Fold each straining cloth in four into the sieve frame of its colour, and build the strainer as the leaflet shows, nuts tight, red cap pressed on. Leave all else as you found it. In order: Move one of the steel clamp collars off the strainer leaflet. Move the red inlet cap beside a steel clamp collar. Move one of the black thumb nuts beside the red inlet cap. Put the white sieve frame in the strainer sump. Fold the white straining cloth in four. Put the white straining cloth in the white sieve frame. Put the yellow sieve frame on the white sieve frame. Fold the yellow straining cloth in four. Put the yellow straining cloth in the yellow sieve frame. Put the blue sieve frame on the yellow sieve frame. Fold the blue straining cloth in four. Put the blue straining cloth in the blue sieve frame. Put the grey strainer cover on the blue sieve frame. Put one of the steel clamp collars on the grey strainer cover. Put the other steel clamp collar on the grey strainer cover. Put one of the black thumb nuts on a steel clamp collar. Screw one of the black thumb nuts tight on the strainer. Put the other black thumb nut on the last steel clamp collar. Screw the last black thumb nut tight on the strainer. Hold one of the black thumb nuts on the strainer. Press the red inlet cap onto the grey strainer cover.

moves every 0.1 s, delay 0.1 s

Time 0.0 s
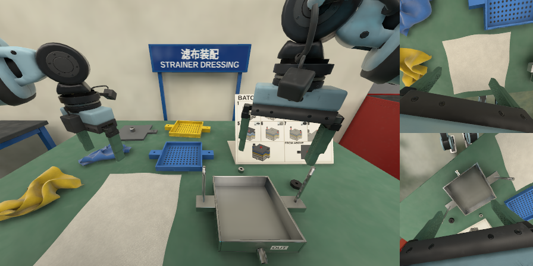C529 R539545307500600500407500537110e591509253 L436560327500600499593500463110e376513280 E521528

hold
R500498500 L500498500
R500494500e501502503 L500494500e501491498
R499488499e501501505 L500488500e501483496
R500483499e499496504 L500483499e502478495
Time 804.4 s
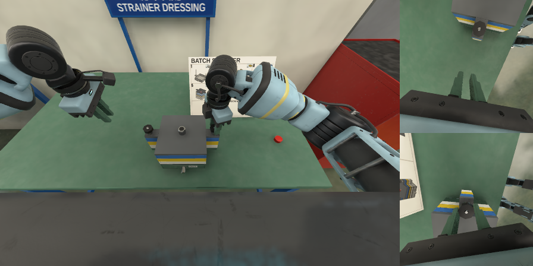C555 R516606327501600500531499405039e585571302 L426589326501599514500514401016e368551269 E500554

hold
hold
hold
hold
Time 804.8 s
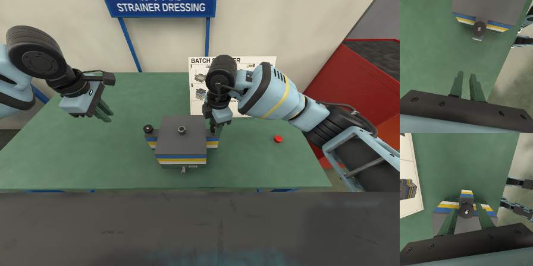C555 R516606327501600500531499405043e585571302 L426589326501599514500514401016e368551269 E500554

R500500500500498500500
R500500500500480500500e506480504
R500500500500460500500e509470505
R500499501500451500500
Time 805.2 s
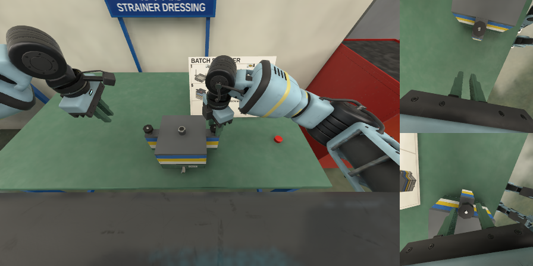C555 R516606327502600500550499414043e586568302 L426589326501599514500514401016e368551269 E500554

R500500500500448500500
R500500500500448500500
R500499500500448500500
R500500500500448500500
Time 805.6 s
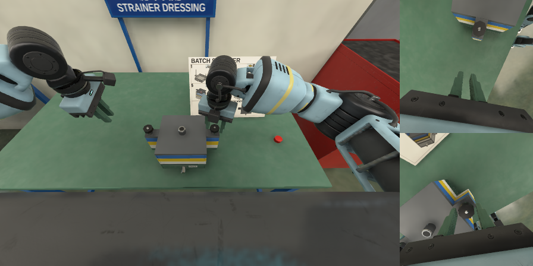C555 R516606328501600501599499483043e588561303 L426589326501599514500514401016e368551269 E500554

R500500500500448500500
R500500500500448500500
R499500500500448500500
R499500500500448500500
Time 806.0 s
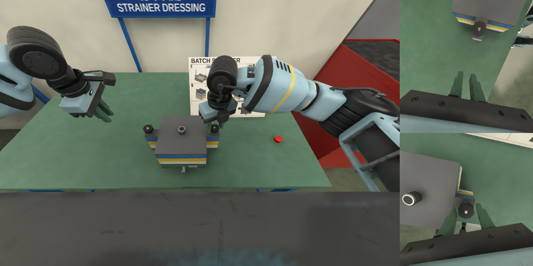C555 R516606328500600501582499558043e589559304 L426589326501599514500514401016e368551269 E500554

R500500500500448500500
R500500500500448500500
R500500500500448500500
R500500500500448500500
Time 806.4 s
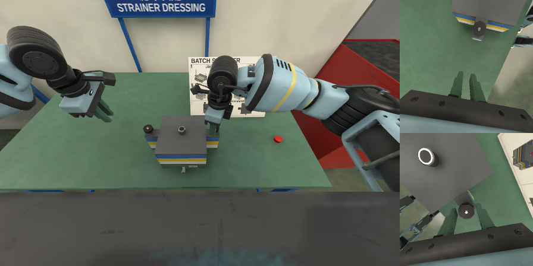C555 R516606328499600501517499599043e589558304 L426589326501599514500514401016e368551269 E500554

R500500500500448500500
R500500500500448500500
R500500500500448500500
R500500500500448500500
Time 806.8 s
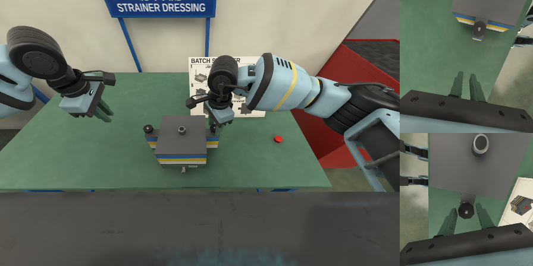C555 R516606327499600500451499587043e589557304 L426589326501599514500514401016e368551269 E500554

R500500500500448500500
R500500500500448500500
R500500500500448500500e500493501
R500500500500448500500
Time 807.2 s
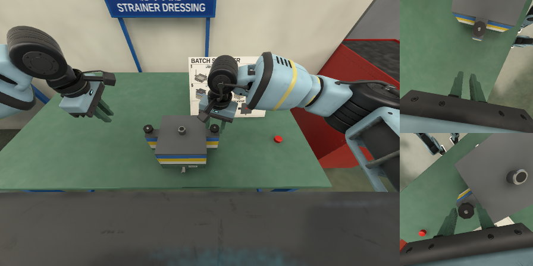C555 R516606327499600499401499517043e589555304 L426589326501599514500514401016e368551269 E500554

R501500500500450500500
R500499500500468500500
R500499500500488500500
R500500500
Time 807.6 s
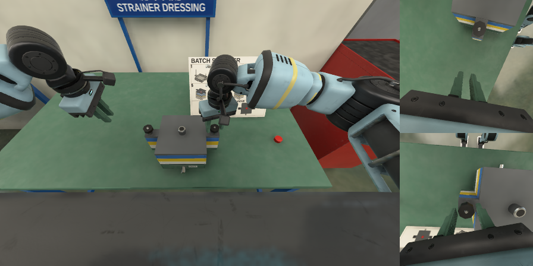C555 R516606327499600499405499469043e589554304 L426589326501599514500514401016e368551269 E500554

hold
hold
R500500500500500500460
R500500500500500500460
